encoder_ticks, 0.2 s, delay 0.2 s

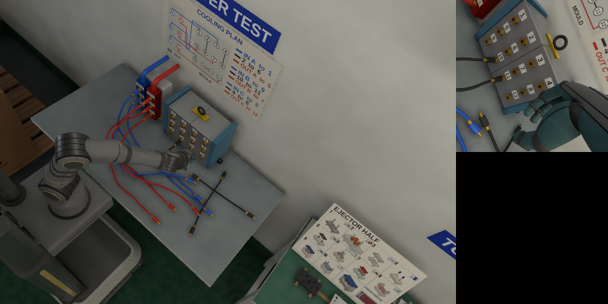R joints 68 14 30 114 43 29 -97, 450 -231 210, 11 -22 -97, 95 31 3, 23, tips 13 22 105, 18 57 105, 3 58 105. Torso joints 576. Base. Camera -92 -582 1392, 50 19 -84, 61 -77 19
2823,2205,2389,3342,2535,2378,947,23,13,22,105,18,57,105,3,58,105,576,0,0,2048

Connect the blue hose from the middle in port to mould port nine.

2813,2350,2411,3327,2564,2254,860,23,13,21,105,18,57,105,3,58,105,576,0,0,2048
